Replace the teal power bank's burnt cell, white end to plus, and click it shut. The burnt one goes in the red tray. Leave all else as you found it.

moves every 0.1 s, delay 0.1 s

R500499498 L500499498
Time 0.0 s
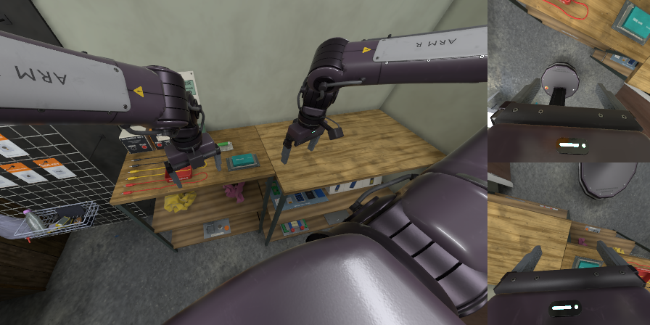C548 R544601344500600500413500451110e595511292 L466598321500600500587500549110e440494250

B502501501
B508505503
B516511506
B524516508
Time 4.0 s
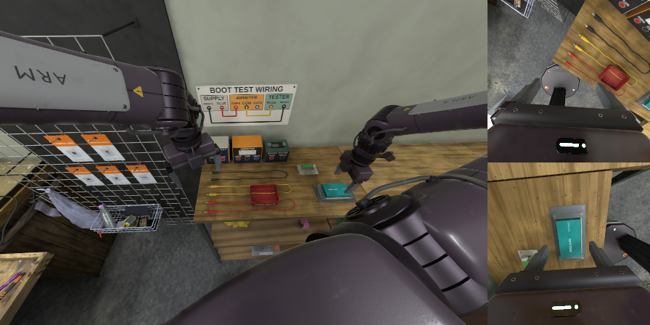C548 R596637339500600500503500400080e602515283 L465598321500600500587500549110e439494250

hold
hold
R499499499
hold
hold
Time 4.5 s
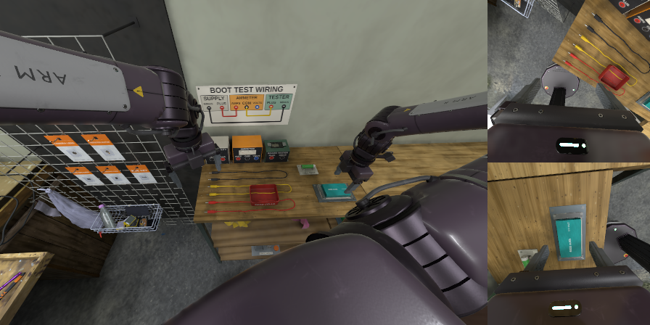C548 R596637339500600500503500400080e603515283 L465598321500600500587500549110e439494251

R499498498
R499498497
hold
hold
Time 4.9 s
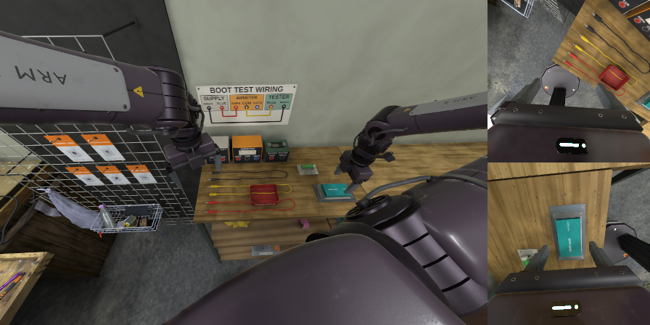C548 R596637339500600500503500400080e603515283 L465598321500600500587500549110e439494251

hold
R499505498500500500488
R499511497
R499518497
R499521497500501500500
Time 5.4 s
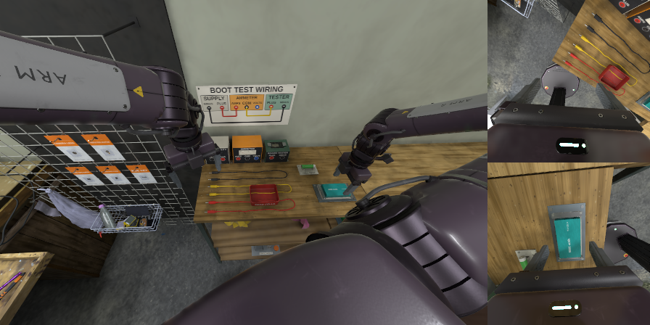C548 R596639339500600500503500400075e603516284 L465598321500600500587500549110e439494251

R499518498
R499513498
R499509498
R500507499
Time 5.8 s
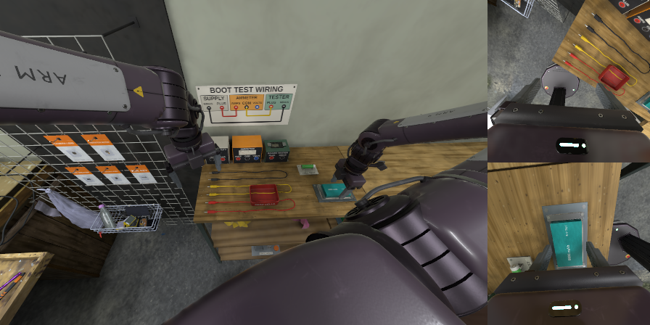C548 R595648338500600500502500400068e604522287 L465598321500600500587500549110e439494250

R500504499
hold
hold
R499498499500500500475
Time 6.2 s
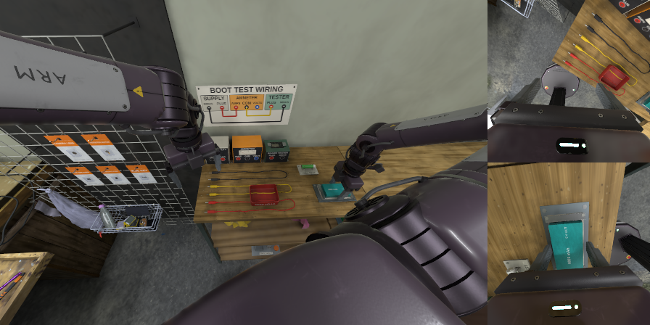C548 R596650338500600500502500400068e605523288 L465598321500600500587500549110e439494250

hold
R500499498
hold
hold
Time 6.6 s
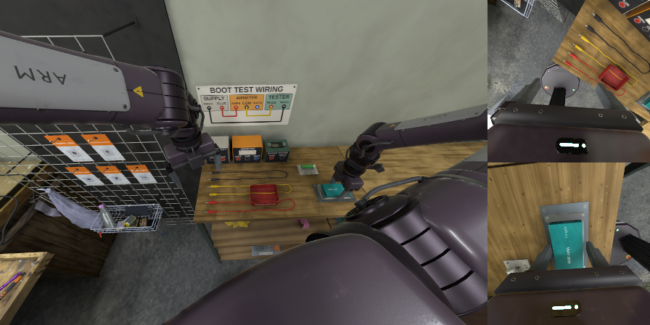C548 R596650338500600500502500400066e605523288 L465598321500600500587500549110e439494250

hold
hold
hold
R500494498500500500490
R500489498500500500490
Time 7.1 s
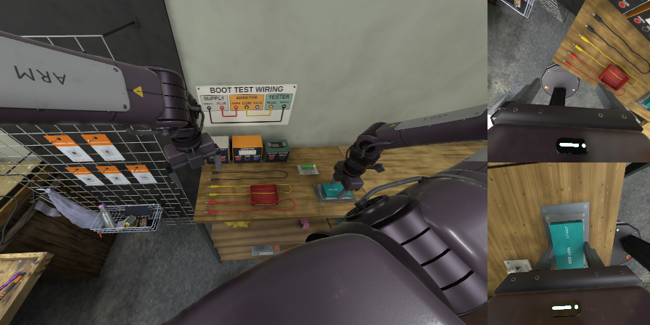C548 R596650338500600500502500400056e605523288 L465598321500600500587500549110e439494250

R499484498500500500490
R500483499
R501479504
R503477511
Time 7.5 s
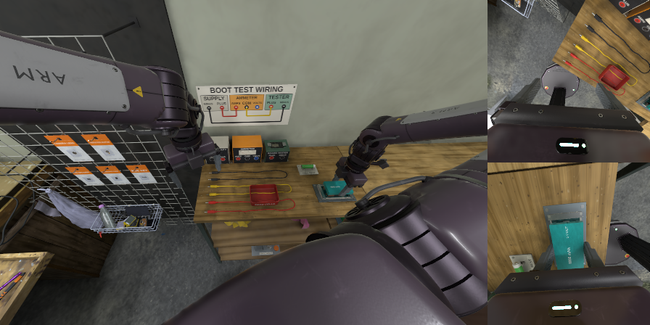C548 R596643338500600499502499400056e604520286 L465598321500600500587500549110e439494251

R507485525
R511494538
R513499544
R513500544501500499500e496527528
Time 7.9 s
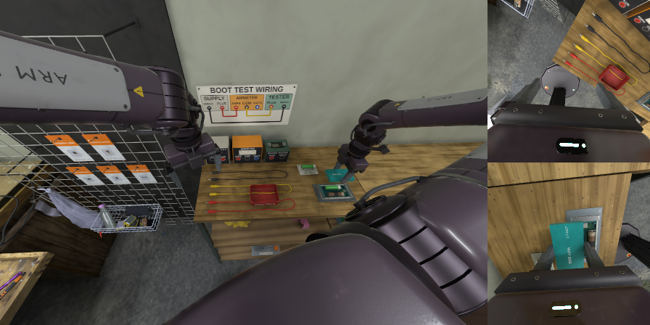C548 R600638352499600499502499400056e604522290 L465598321500600500587500549110e439494251

R510505538
R508511530
R505519516
R503525504
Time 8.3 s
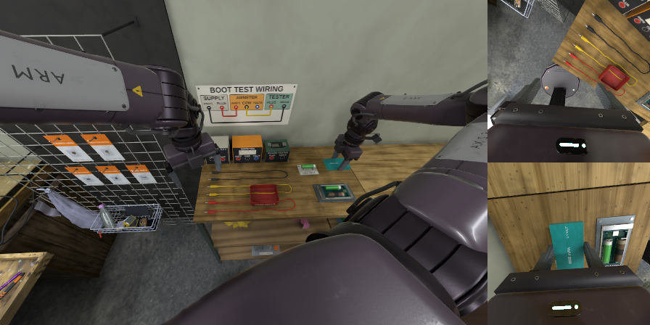C548 R604642368500600500502500400056e602534300 L465598321500600500587500549110e439494250

R501522499
R500515498
R499510497
R499508497500500500514
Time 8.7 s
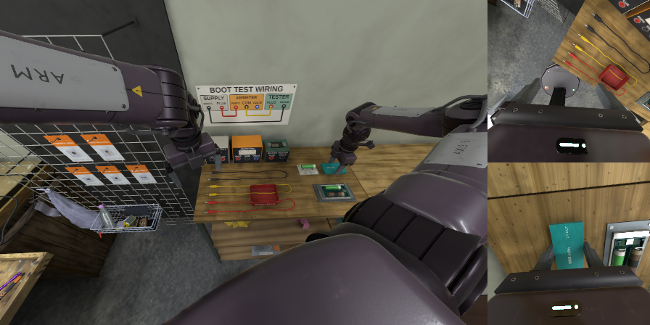C548 R605651369500600500502500400056e602543303 L465598321500600500587500549110e439494250

hold
hold
hold
R500499496
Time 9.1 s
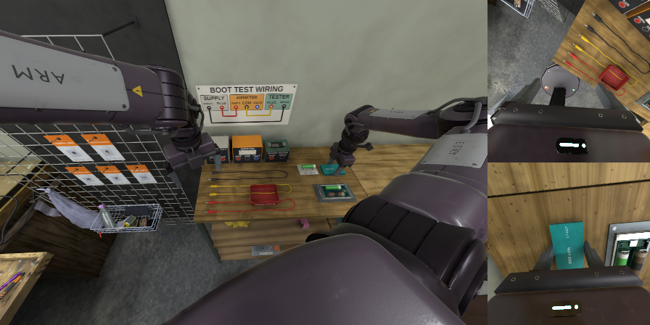C548 R605653369500600500502500400064e602545304 L465598321500600500587500549110e439494250

hold
hold
R499497497
hold
hold
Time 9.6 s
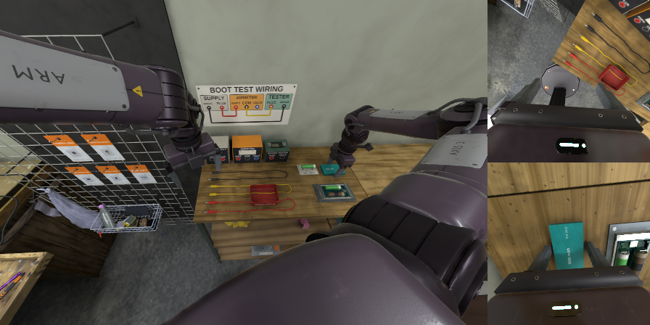C548 R605653369500600500502500400070e602545304 L465598321500600500587500549110e439494250

hold
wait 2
R500497496
R500496495
hold
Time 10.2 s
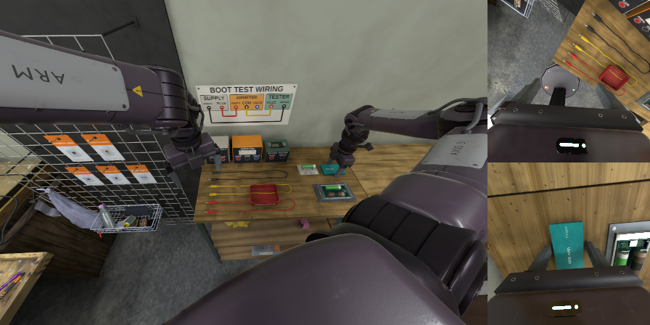C548 R605653369500600500502500400070e602545304 L465598321500600500587500549110e439494250

hold
hold
R500490497
R500481497
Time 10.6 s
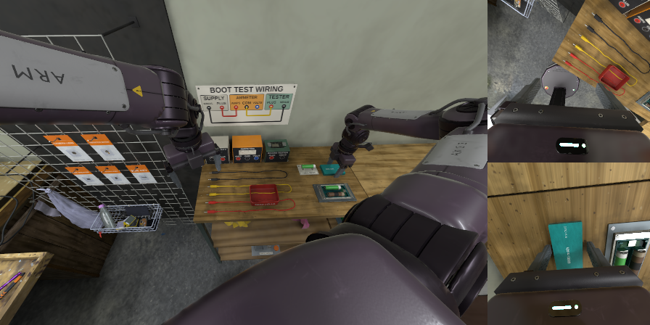C548 R605653368500600499502499400070e602545303 L465598321500600500587500549110e439494250

R498472494e501481494
R497468487500499500460e500471491
R494473475500499500460e500464485
R491484462500500500460e501465479
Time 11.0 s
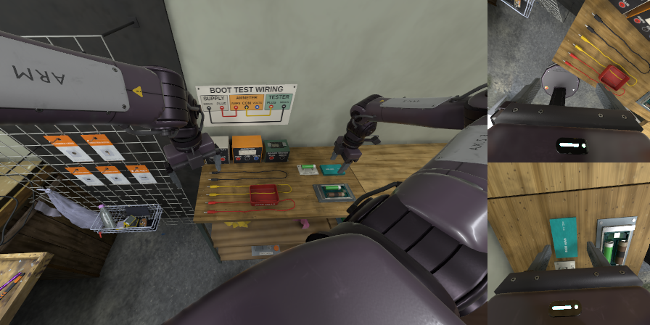C548 R604641365500600500503500400070e603536300 L465598321500600500587500549110e439494250

R490493454
R489498451
R489499453500500500462
R490500457
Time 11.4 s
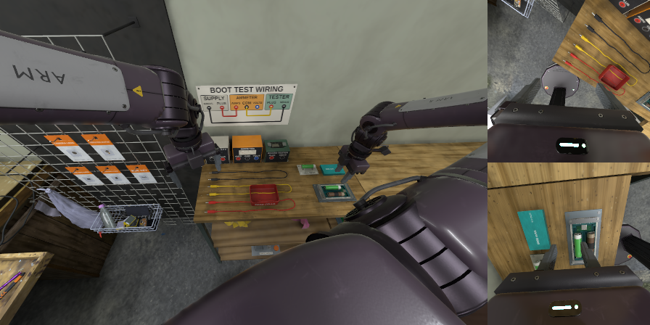C548 R599638346500600500503500400039e603521289 L465598321500600500587500549110e439494250

R492505469
R495509482
R498507491
hold
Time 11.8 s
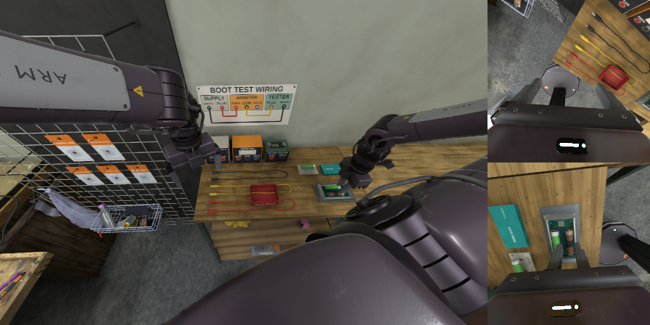C548 R596641335501600500502500400023e603516283 L465598321500600500587500549110e439494251

hold
hold
R499499498
hold
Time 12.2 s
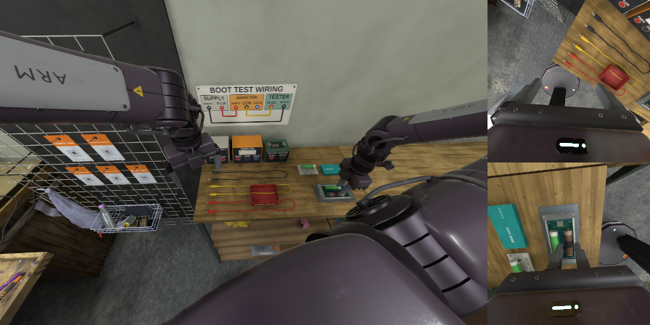C548 R596641334500600500503500400023e603516283 L465598321500600500587500549110e439494250

hold
hold
R500500500
R500500501
hold
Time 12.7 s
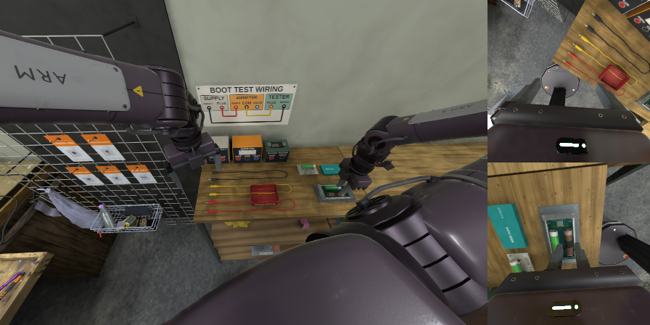C548 R596642335500600500503500400023e603516283 L465598321500600500587500549110e439494250

hold
R500500498
R498507498
R496514499
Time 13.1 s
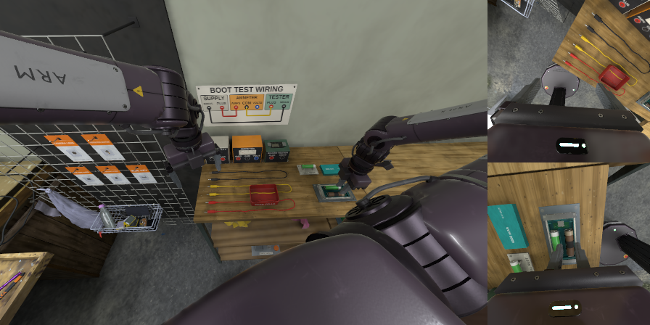C548 R596642335500600500503500400023e603516283 L465598321500600500587500549110e439494250

R497516499
R499514499
R499511499
R499508498500500500500
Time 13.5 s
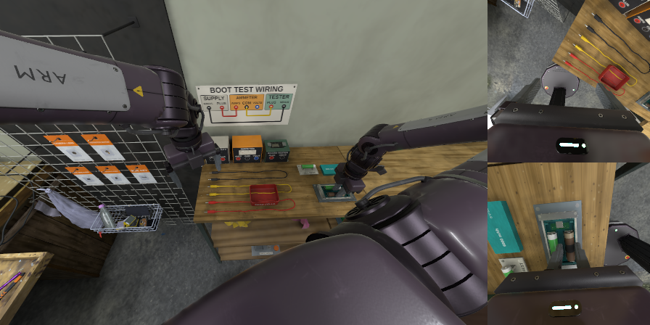C548 R595650335500600500503500400023e604521286 L465598321500600500587500549110e439494250

R499504498
hold
R500500499500500500477
hold
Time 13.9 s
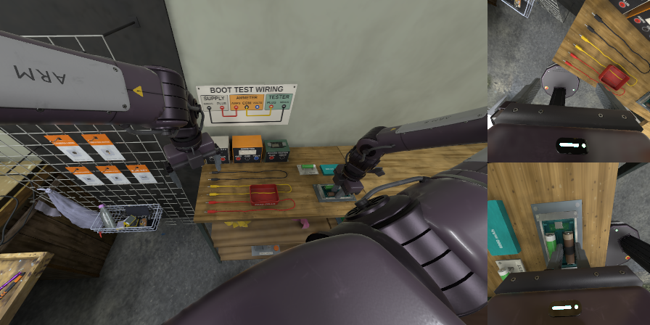C548 R595651335500600500503500400023e605523288 L465598321500600500587500549110e439494251

hold
hold
hold
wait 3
Re498500504
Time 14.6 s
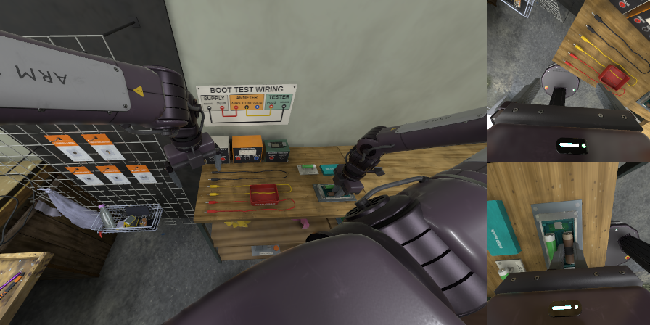C548 R595651335500600500502500400017e605523288 L465598321500600500587500549110e439494251

Re494496508
Re491493510
Re490493511
Re490493511
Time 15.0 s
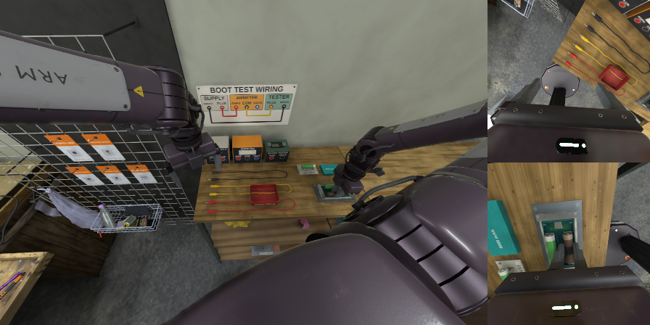C548 R595651335500600500502500400017e603520290 L465598321500600500587500549110e439494251

R500499499e490493511
R500492499e491490504
R499482499e493486496
R495474498e493483492
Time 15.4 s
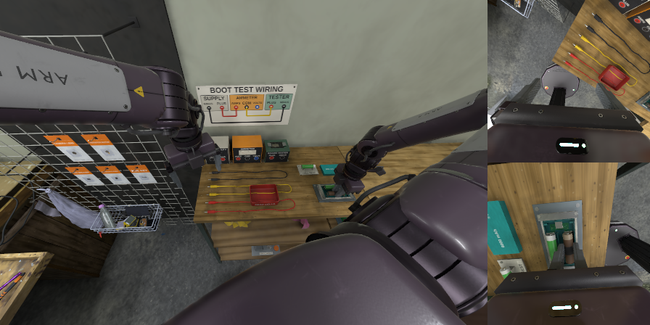C548 R595649335500600500502500400017e598516293 L465598321500600500587500549110e439494250

R489472497e493483491
R474479498e495490495
R458489498e497499503
R450496499e499506509
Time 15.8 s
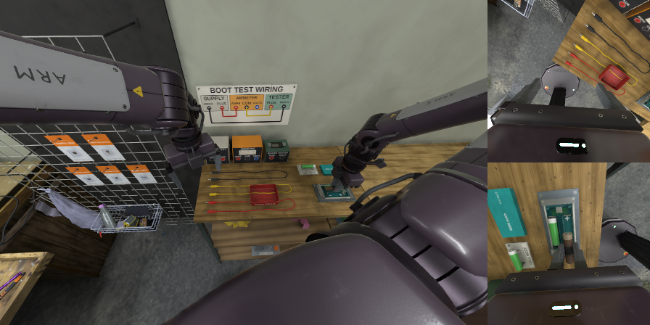C548 R586639335500600500503500400017e595509290 L465598321500600500587500549110e439494251

R447499498e501512513
R447500497e501515517
R447499497e500519521
R446499497500500501500e499523524
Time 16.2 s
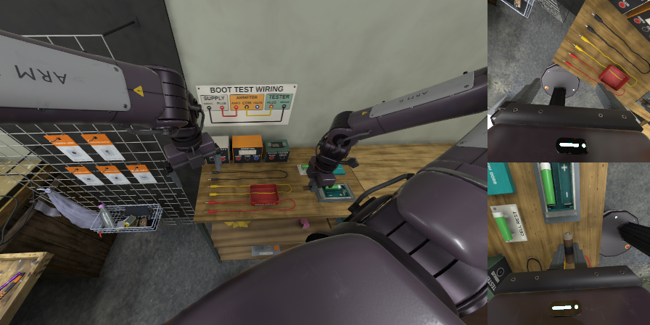C548 R563639335501600500503500400017e595513294 L465598321500600500587500549110e439494250

R446499498e494524528
R446499499e484519532
R447498499e472508532
R448498498e462498530
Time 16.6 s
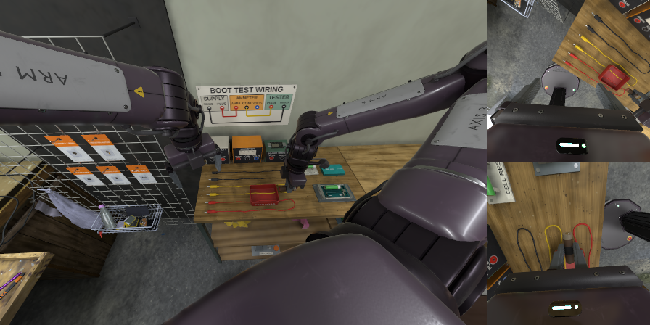C548 R539639335500600500502500400017e592522306 L465599321500600500587500549110e439494250

R450499497
R462502497
R477505498
R490504499
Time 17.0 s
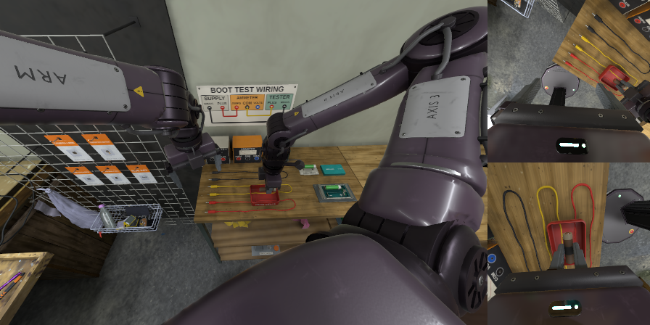C548 R521640335500600499502499400017e576520318 L466598321500600500587500549110e440494250

hold
hold
hold
R499507499
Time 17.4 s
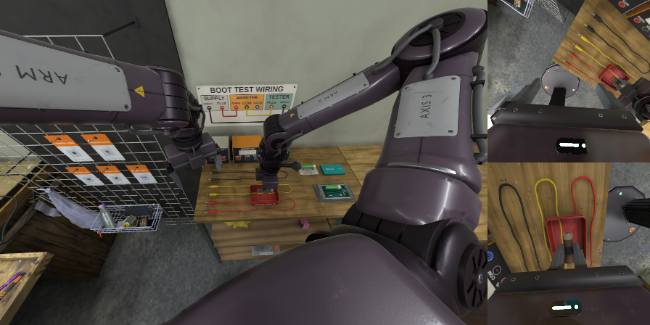C548 R520641335499600500502500400017e573521319 L466598321500600500587500549110e440494250

R499515499
R500518499
R500518499
R501514499
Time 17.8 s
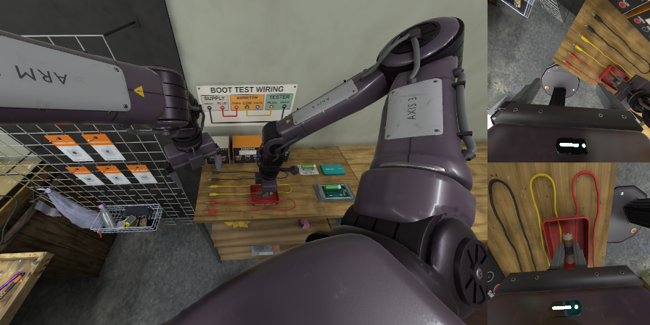C548 R520647335500600499503499400017e571523322 L466598321500600500587500549110e440494250

R500509498501501500511
R500504498
hold
hold
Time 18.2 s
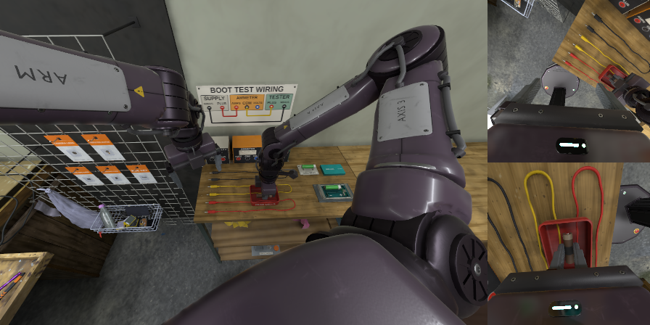C548 R520652335500600500502500400017e569526324 L466598321500600500587500549110e440494250

hold
hold
hold
hold
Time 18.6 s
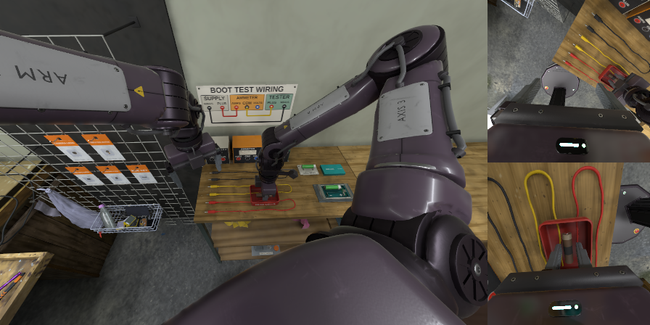C548 R520652335500600500502500400028e569526324 L466598321500600500587500549110e440494250

R500491498
R500482499500500500513
R503474501
R509471504
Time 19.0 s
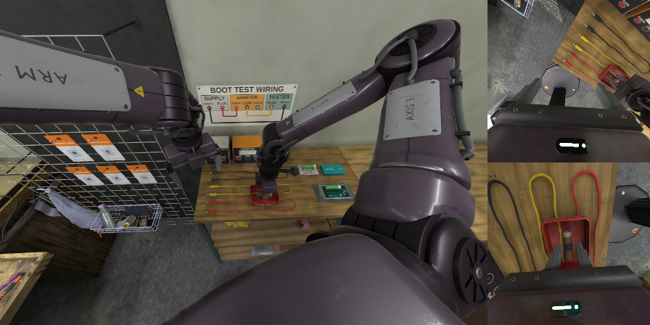C548 R520646335500600500502500400028e571524322 L466598321500600500587500549110e440494250

R520477512
R531486520
R538493525
R539498526
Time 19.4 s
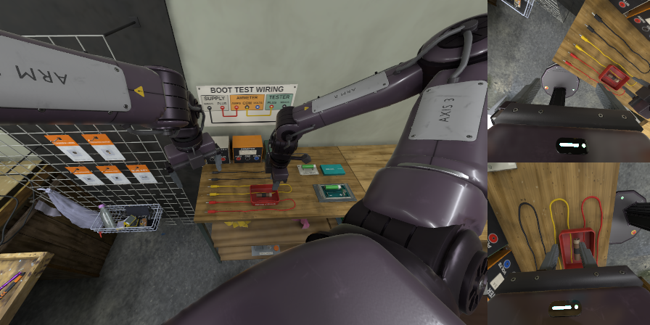C548 R531638342499600500502500400041e581521315 L466598321500600500587500549110e440494251

R539499525
R539499525e509501493
R540499525
R539499525
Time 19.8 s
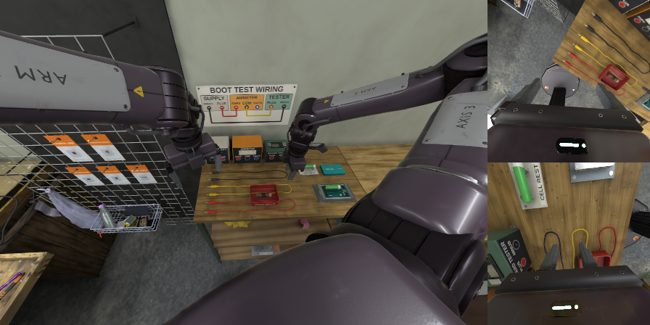C548 R548638353499600500502500400041e589523309 L466598321500600500587500549110e439494250

R539499525
R540499526
R538499525
R535499522
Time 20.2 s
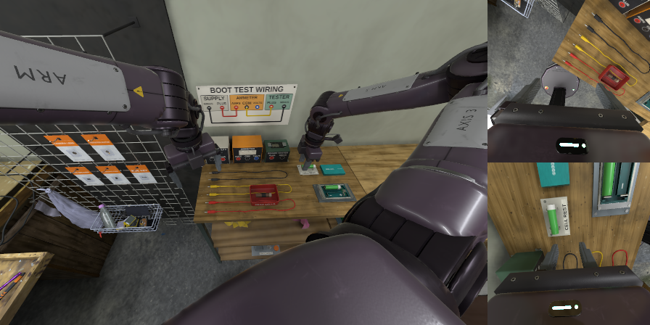C548 R566638365499600500502500400041e591524308 L466598321500600500587500549110e439494250

R525503515
R514508508
R506506502
R501502499
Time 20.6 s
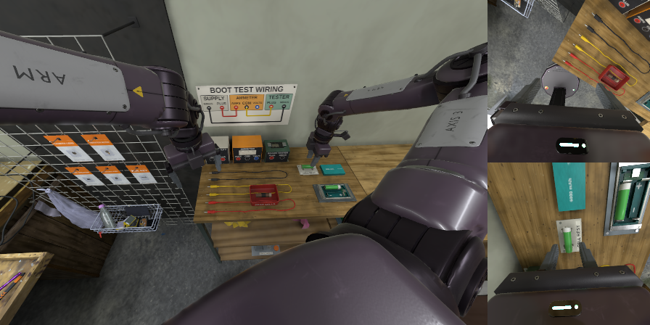C548 R576641371500600500502500400041e590526310 L465598321500600500587500549110e439494250

hold
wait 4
R499498498
hold
R500498498
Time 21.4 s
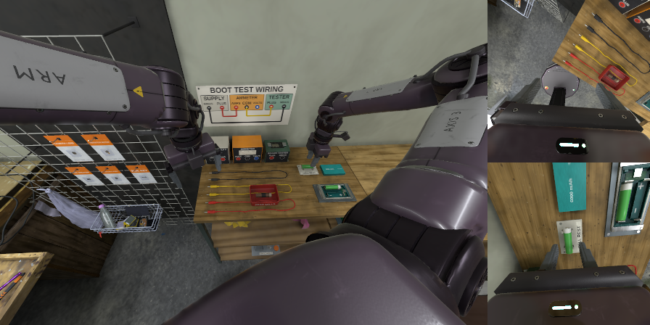C548 R576641372500600500502500400041e591527310 L465598321500600500587500549110e439494250

hold
hold
R500505499500499500487
R500512500
R500515499
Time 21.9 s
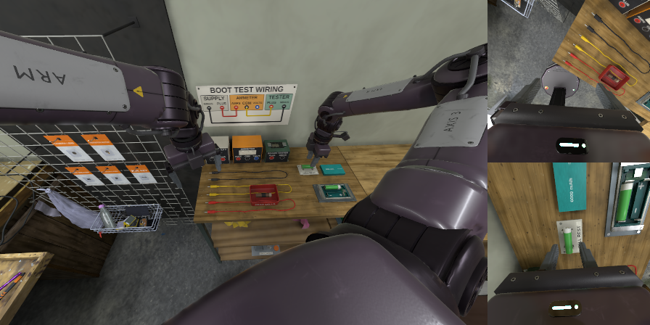C548 R576642372500600500502500400041e590527311 L465598321500600500587500549110e439494250

R500514499
R500511498
R500508498
hold
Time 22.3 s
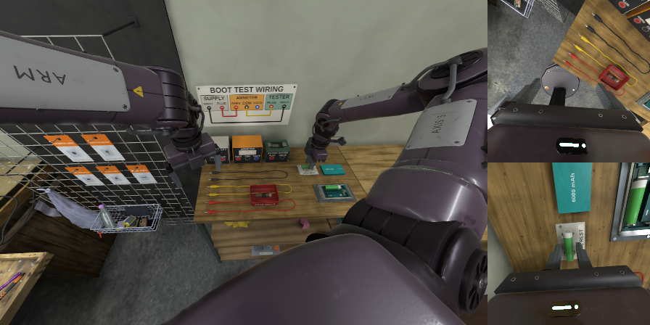C548 R576649372500600500503500400028e589531313 L465598321500600500587500549110e439494250

R499500498
R499499498500500500472
hold
R500498499
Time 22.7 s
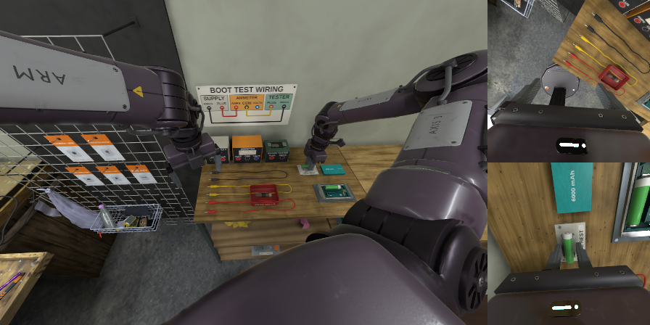C548 R576650372500600500503500400028e589532314 L465598321500600500587500549110e439494250

hold
hold
hold
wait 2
R500490498
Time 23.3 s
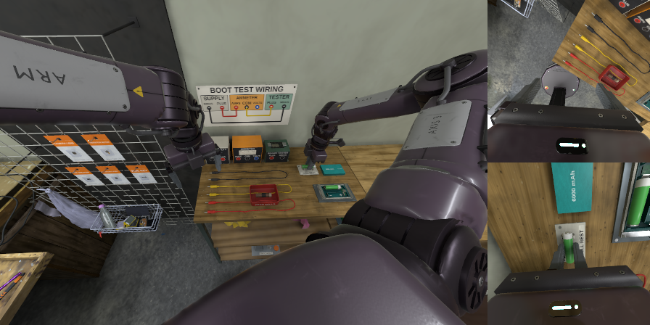C548 R576650372500600500503500400017e589532314 L465598321500600500587500549110e439494250

R500482498
R501477495
R504476490e504486490
R510481479
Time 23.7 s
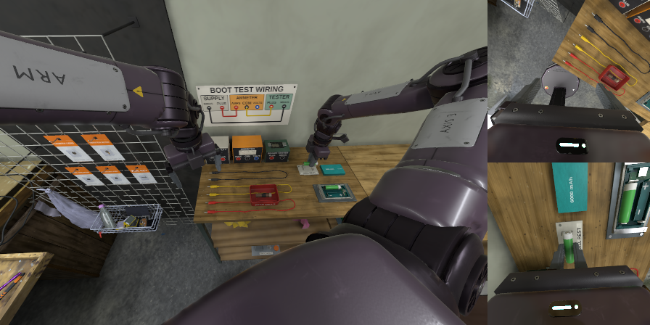C548 R576644371500600500503500400017e591529311 L465598320500600500587500549110e439494250

R516489468
R519496461
R520497457e509482475
R521498456e503478477
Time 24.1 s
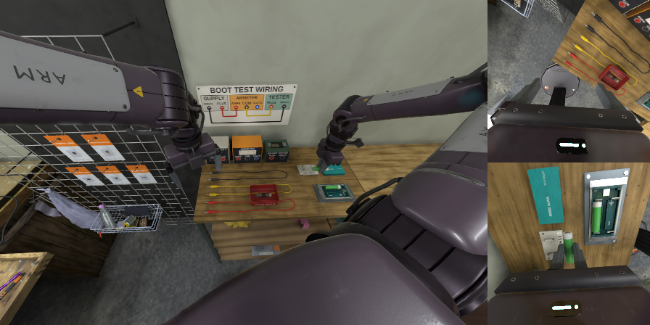C548 R582639359500600500503500400017e598523300 L465598321500600500587500549110e439494250

R521499457
R520501459
R518505464
R511511476
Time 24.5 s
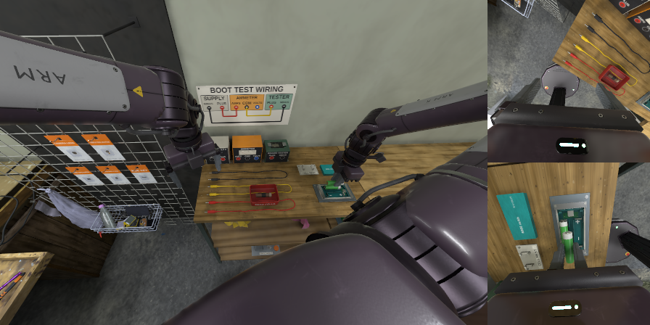C548 R591639341500600500503500400017e598513289 L465598321500600500587500549110e439494250

R505514488
R502510495
R500504498
hold
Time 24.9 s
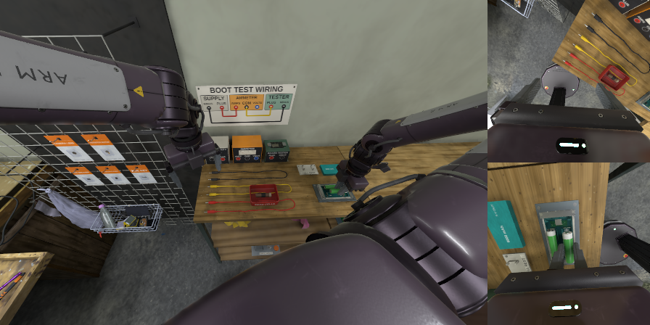C548 R594645334500600500503500400017e599514288 L465598321500600500587500549110e439494250

hold
hold
hold
hold
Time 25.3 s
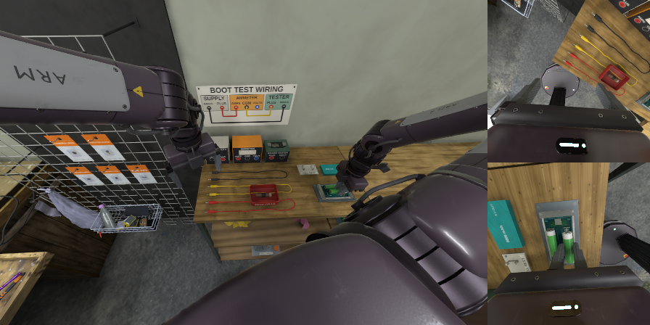C548 R594645334500600500503500400017e599514288 L465598321500600500587500549110e439494250

hold
R500499499
R500499499
hold
R499499499
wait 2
R500504498
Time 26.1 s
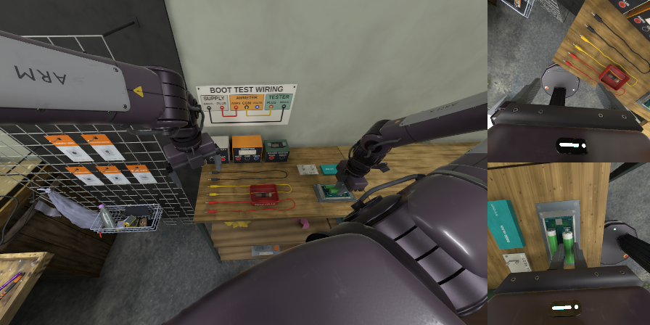C548 R594645335500600500503500400017e599514288 L465598321500600500587500549110e439494250

R500509498
R499510498
R500508499
R500508499
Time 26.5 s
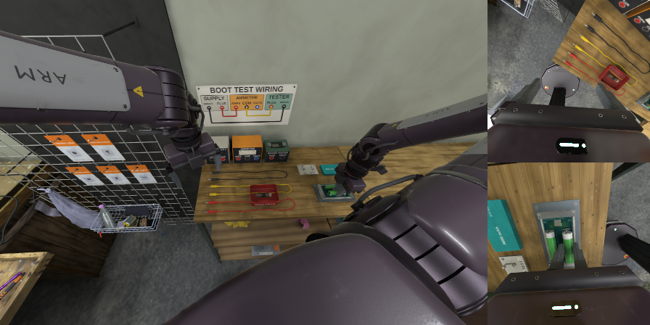C548 R594648334500600500503500400017e600517290 L465598321500600500587500549110e439494250

R500507499500500499510
R499503498500500499505
R499500498
hold
